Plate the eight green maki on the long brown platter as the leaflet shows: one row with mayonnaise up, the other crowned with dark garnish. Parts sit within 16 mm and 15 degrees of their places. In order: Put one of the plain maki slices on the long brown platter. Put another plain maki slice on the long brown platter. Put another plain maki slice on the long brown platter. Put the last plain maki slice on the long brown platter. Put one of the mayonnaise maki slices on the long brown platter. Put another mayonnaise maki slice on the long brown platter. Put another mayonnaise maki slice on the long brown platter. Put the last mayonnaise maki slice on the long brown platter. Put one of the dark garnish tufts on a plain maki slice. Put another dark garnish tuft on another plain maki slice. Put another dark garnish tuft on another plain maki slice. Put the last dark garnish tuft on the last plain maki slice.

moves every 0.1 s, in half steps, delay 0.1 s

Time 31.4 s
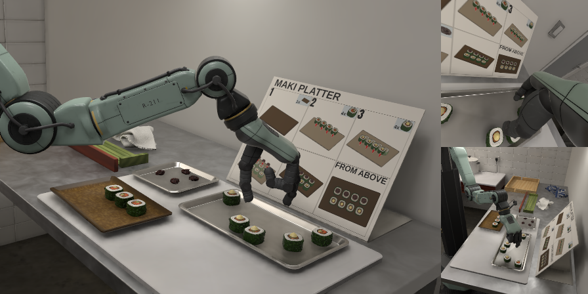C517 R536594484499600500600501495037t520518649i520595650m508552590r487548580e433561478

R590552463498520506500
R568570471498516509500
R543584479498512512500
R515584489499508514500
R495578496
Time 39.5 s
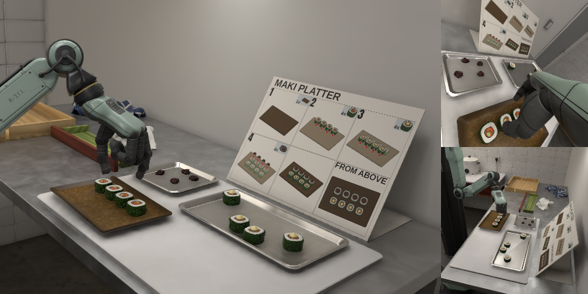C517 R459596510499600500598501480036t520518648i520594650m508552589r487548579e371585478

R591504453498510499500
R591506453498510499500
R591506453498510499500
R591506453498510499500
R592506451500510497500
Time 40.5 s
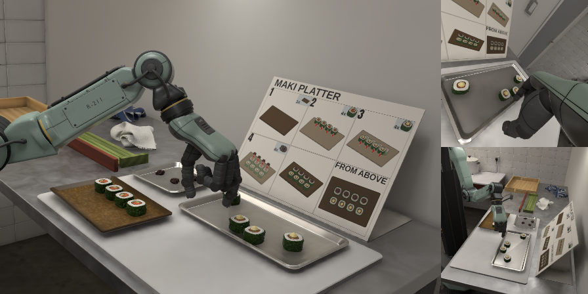C517 R506596482499600500593501462036t520518648i520594650m508552590r487548579e406577481

R588510453498510499500
R573516462498510499500
R556522473
R531518487500504497500
R514508499
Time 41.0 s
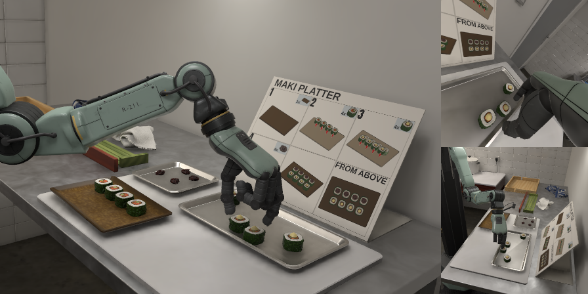C517 R522598473499600500590501456036t520518648i520594650m508552590r487548579e419571479

hold
hold
hold
hold
R508506499
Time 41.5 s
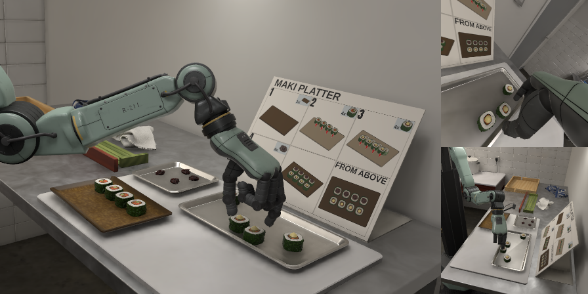C517 R522598473500600500590500456036t520518648i520594650m508552590r487548579e418571479

R511506499
hold
R508506499
hold
hold
R513522503t500502500i500497500
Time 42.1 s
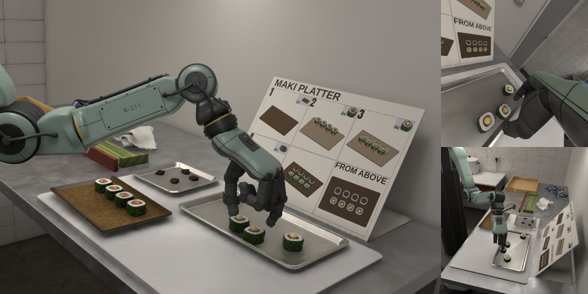C517 R523599473500600500590500456036t520518648i520594650m508552590r487548579e419571479

R519538505t500505500i500495500
R519542505
R513538503t500504500i500495500
R509530502t500503500i500495500
R507518501t500503500i500495500
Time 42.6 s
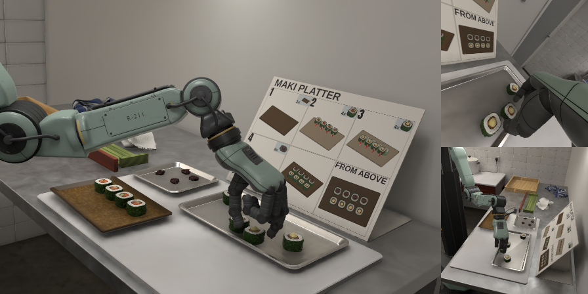C517 R525606474499600500590501456028t520523648i520588650m508552590r487548579e419571479

Rt500503500i500495500
R507508498t499503500i500495500
R508508499t499503500i500495500
Rt500504500i501495500
R507506501t500504500i500495500
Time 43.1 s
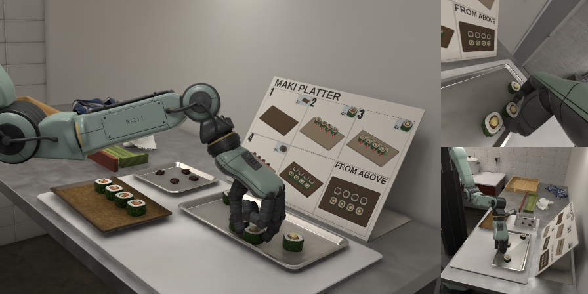C517 R525608474500600500590500456020t519527648i520581650m508552590r487548579e419571479

Rt500501500i500498500
Rt500502500i500496499m500500497r500500498
Rt501505499i501494498m500500496r500500497
R507502501i501495499m500500496r500500496
R506482499m500500496
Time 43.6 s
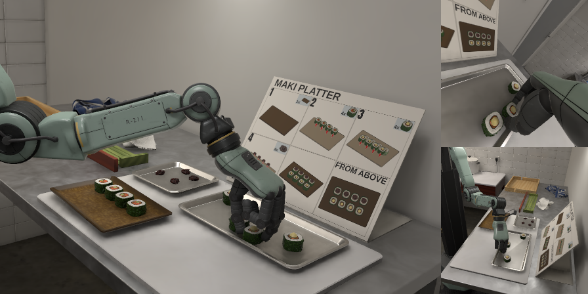C517 R525607474500600500590500456018t519528649i521578650m508552587r487548577e419571479

R500458503r500501497
R472450508m500500498
R442458517500502500500
R421476520499504502500
R411492523499504502500
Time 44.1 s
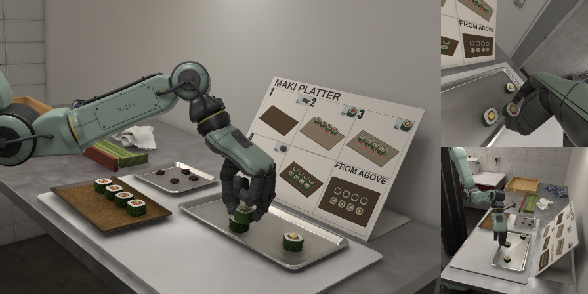C517 R515596476501600500589499455017t520529648i521578650m508552583r487549573e411575480

R407502525500504503500
R408504523500504503500
R407506525
R407506525500504503500
R407504525
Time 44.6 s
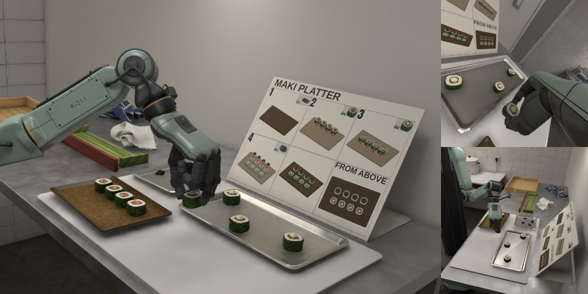C517 R488595483501600500588499452017t520529648i521578650m508552583r487549573e390582481

R407504525500504503500
R407506525
R407506522500504503500
R408510523
R414514522500504503500
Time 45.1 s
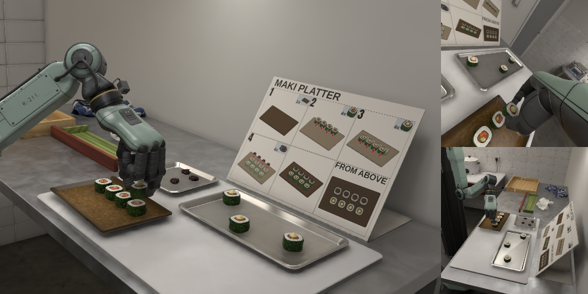C517 R462595490501600500586499449017t520529648i521578650m508552583r487549573e369585476

R432522516
R454526511
R479520506
hold
R503506503
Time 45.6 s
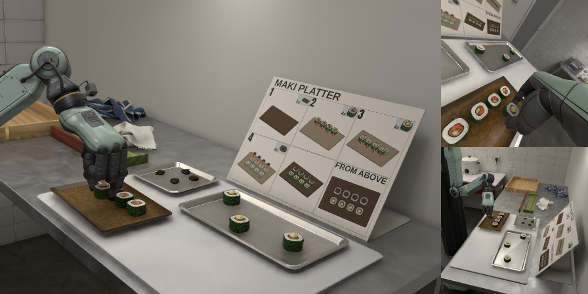C517 R448599494501600500585499448017t520529648i521578650m508552583r487549573e360585471

hold
hold
hold
R500506503
hold
R500506503
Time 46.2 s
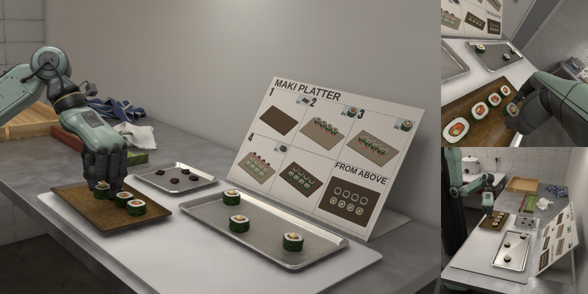C517 R448599494500600500585500448017t520529648i521578650m508552583r487549573e360585471

hold
hold
hold
R503528503t501502500i500498500
R503548503t500501500i500499500
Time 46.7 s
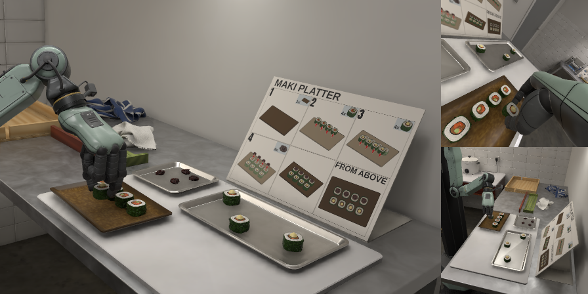C517 R447601494500600500585500448017t520529648i521578650m508552583r487549573e359585471

R503542500t500499500i500501500
R503526500
Rt500499500i500501500
Rt500498500i500501500
R502504501t500495500i499505500
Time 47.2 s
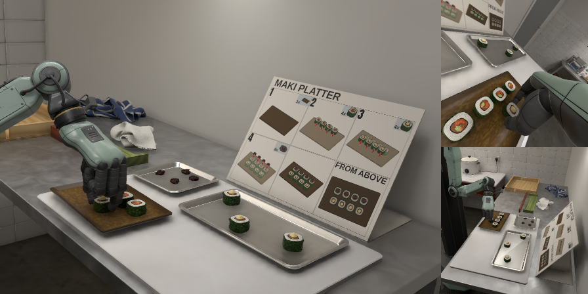C517 R448606494500600500585500448020t520527648i521580650m508552583r487549573e357585470

R502500501t500492500i499510500m500500503r500499503
R504484501t500490500i499513500m500499504r500499504
R512468502m500499504r500500505
R538462498500496500500m500501503r500500503
R568466494499492502500t500500501m500501503
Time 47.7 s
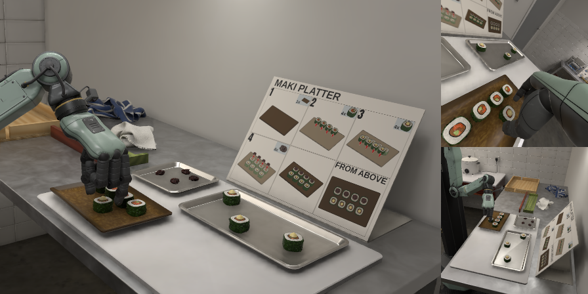C517 R451599494501600500586500449037t519517648i520594650m508552588r487549579e362585473

R589480490499488502500t500501500r500500501
R598494488500486500500i500501500
R601502487500486500500
R601504487500484500500
R603506489500484497500
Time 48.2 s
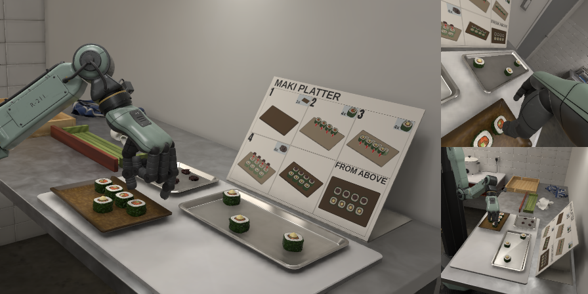C517 R476596490498600500592502461037t519518649i520595650m508552590r487549580e383584480

R605506488500486497500
R604506487500486497500
R604506487500486497500
R604508487500486497500
R598512488500486497500
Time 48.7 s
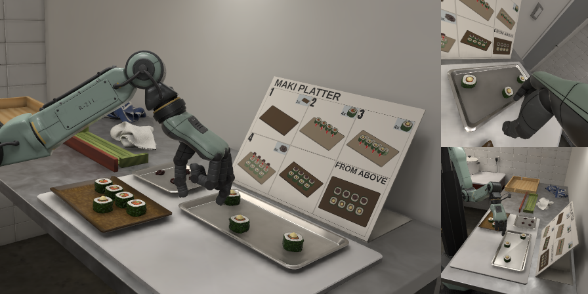C517 R503596486499600500596501474037t519518649i520595650m508552590r487549580e404578481

R581518489500488497500
R560520493500492497500
R534516497501496496500
hold
R504508501501500498500
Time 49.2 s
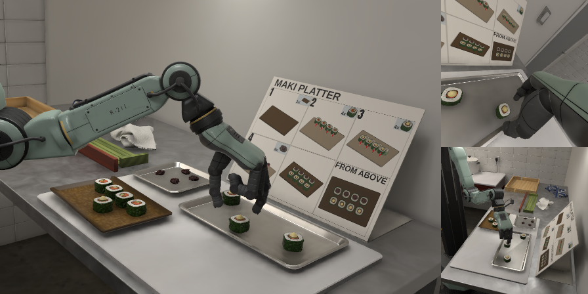C517 R516598484500600500598500480037t519518649i520595650m508552590r487549580e412575480

R506506502500500500500
R507506501
R509508502t500501500i500498499
R513522506t500505500i500495499
R520534511i500495500
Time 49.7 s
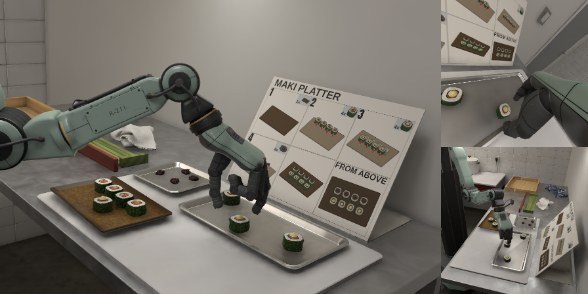C517 R516600484500600500598500481034t519519649i520592650m508552590r487549580e412574480

R518540510t500504500i500496500
R512540505t500504500i500496500
R507532501i500496500
R507518501t500504500i500496500
Rt500504500i500496500
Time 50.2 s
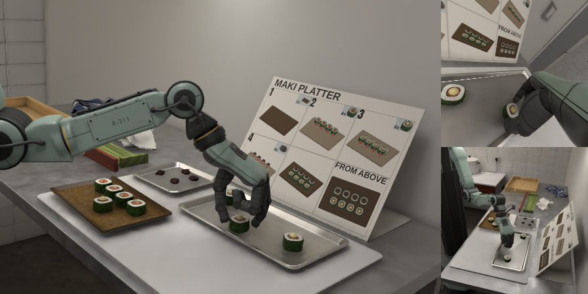C517 R518607485500600500598500481025t519525649i520586650m508552590r487549580e412575480

R507508501t500504500i500496500
Rt500504500i500496500
R506506499t500499500i500499500
Rt500503499i500497499m500500499r500500499
Rm500500497r500500497
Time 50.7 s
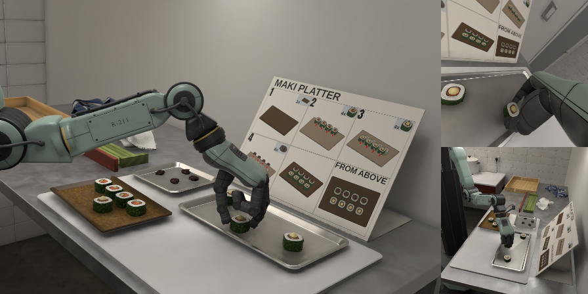C517 R518607485500600500598500481021t519527649i520583650m508552589r487549579e411575480

Rt500504500m500499496r500500496
Rm500500496r500500496
Rm500500497r500501497
Ri500497500m500501497
R508506499t500503499
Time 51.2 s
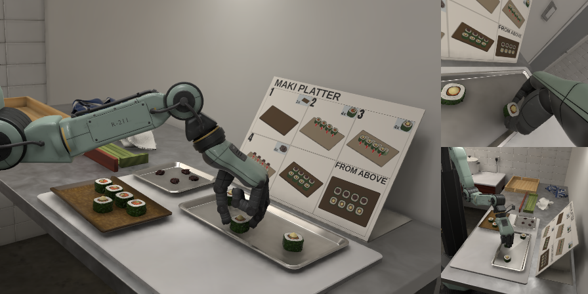C517 R518607485500600500598500481020t519529649i520582650m508552584r487550574e411575480

R511506499
hold
hold
hold
R503478500
R496450499
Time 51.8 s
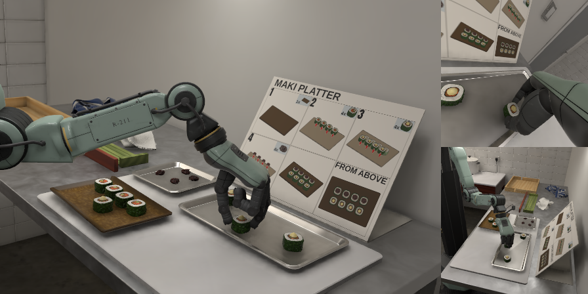C517 R518607485500600500598500481019t519529648i520582650m508553583r487550574e412574480

R463448501500498500500
R429460501
R406478500500496503500
R398494498500496503500
R395504499500496503500
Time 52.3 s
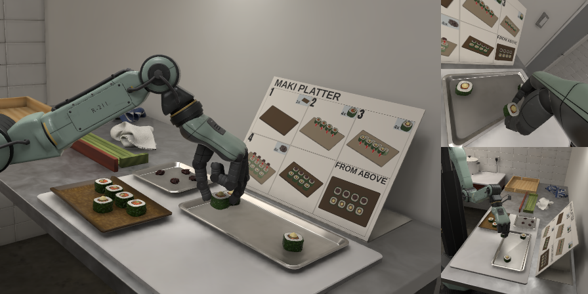C517 R501595485501600500599499483019t519529648i520582650m508553583r487550574e398580479

R396506497500496503500
R398506498500496503500
R395506499500496503500
R395508499500496503500
R399512500500496503500
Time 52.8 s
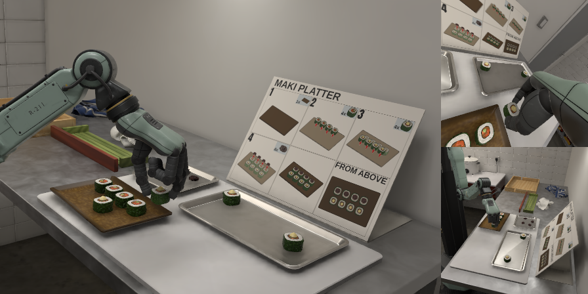C517 R471595485501600500599499487019t519529648i520582650m508553583r487550574e371585476

R422520500
R446528499500498503500
R474522500
hold
R503506500t500503500i500497500r500500499
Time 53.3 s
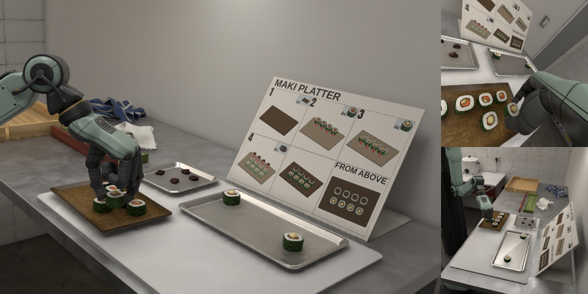C517 R455598486501600500599499489019t519529648i520582650m508553583r487550574e357585473

hold
R503506500499500502500i500496499
Rt501504500i501495499
R502520501t500502500i500498500
R500542500t500500499i500501501
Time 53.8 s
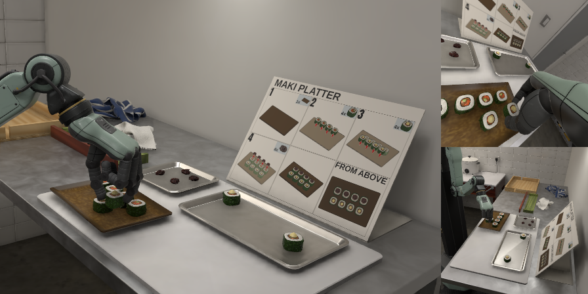C517 R455599486500600500599500489018t520530649i520581650m508553583r487550573e356585473

R498548499t500499500i500501500
R500534500i500501500
R503520500t500498500
Ri499502500
Rt500495500i499505500r500500501
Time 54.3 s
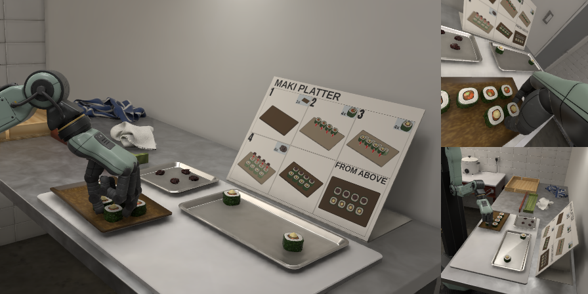C517 R455606485500600500599500489021t519528649i520583651m508553583r487550573e353584473

R502504501t500492500i499508499m500500503r500499503
R504490501t500490500i500510499m500499504r500499505
R507470501t500494500i500507500m500499504r500499505
R529460496500496500500m500500504
R564464488500486500500
